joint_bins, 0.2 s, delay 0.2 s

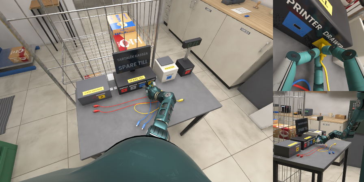R joints 14 26 60 58 -75 6, 675 11 45, 87 25 -43, 40 -86 31, 7, tips 0 -6 151, 14 8 152, -11 6 153. Torso joints 680. Base. Head 11 54. Camera 98 12 765, 57 11 -81, 19 -98 0

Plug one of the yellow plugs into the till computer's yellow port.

130 124 137 128 124 131 0 128 128 128 128 128 128 128 128 128 128 128 128 128 128 128
